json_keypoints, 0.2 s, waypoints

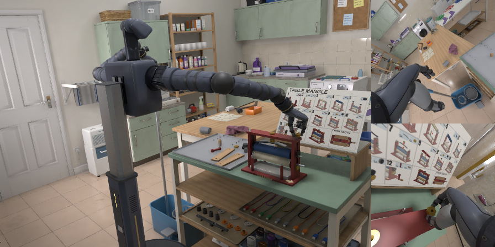R 472 -681 237, -1 0 -100, 78 -63 -1, 11, tips 15 29 124, 15 65 126, 6 45 62, -10 43 56, -22 42 51. L 410 345 512, 0 1 -100, -100 0 0, 75, tips 15 -2 125, 24 -92 125, 6 -92 126, -10 -40 66, -21 -40 59. Base. Camera -816 -1355 701, 63 73 -26, 74 -67 -8
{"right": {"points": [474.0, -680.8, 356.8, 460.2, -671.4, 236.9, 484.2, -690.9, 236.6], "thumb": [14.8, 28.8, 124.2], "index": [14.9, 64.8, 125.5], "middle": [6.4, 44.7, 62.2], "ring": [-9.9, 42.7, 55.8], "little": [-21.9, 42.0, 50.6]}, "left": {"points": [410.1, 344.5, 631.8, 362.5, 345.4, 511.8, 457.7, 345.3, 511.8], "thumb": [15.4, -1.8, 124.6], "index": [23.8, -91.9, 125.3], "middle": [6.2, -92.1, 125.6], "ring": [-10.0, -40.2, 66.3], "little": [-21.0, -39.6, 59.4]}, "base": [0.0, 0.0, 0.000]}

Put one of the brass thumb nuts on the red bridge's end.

{"right": {"points": [474.6, -680.1, 356.5, 471.3, -671.4, 236.4, 474.3, -691.2, 236.6], "thumb": [17.4, 47.3, 118.5], "index": [18.0, 45.3, 119.4], "ring": [-10.1, 42.9, 55.6], "little": [-21.1, 40.7, 51.8]}, "left": {"points": [410.7, 345.9, 631.6, 363.8, 345.5, 511.5, 458.3, 345.6, 511.8], "thumb": [15.4, -1.7, 124.6], "index": [23.8, -91.9, 125.2], "middle": [6.2, -92.2, 125.6], "ring": [-10.0, -39.5, 66.9], "little": [-21.4, -39.5, 58.7]}, "base": [0.0, 0.0, 0.001]}
